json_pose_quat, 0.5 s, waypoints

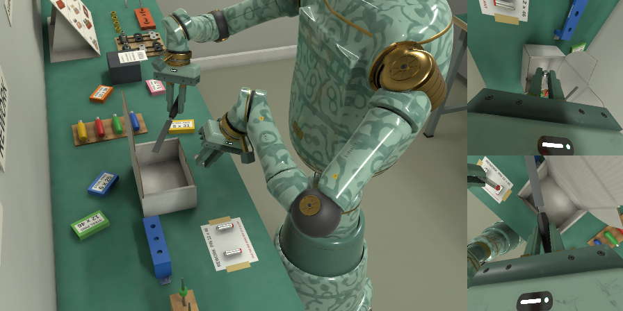R 440 -142 242, 14 24 -96, 85 -52 0, 18. L 408 36 197, 47 -22 -85, 88 5 47, 13. Base. Camera 616 898 984, -24 -72 -65, -96 29 3
{"right": {"position": [0.440, -0.142, 0.242], "rotation": [0.070, -0.863, -0.484, -0.122], "gripper": 0.018}, "left": {"position": [0.408, 0.036, 0.197], "rotation": [0.254, 0.683, 0.679, 0.094], "gripper": 0.013}, "base": [0.000, 0.000, 0.000]}

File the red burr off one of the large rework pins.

{"right": {"rotation": [0.071, -0.863, -0.484, -0.123], "gripper": 0.000}, "left": {"position": [0.435, -0.025, 0.264], "rotation": [0.264, 0.895, 0.316, 0.172], "gripper": 0.000}}
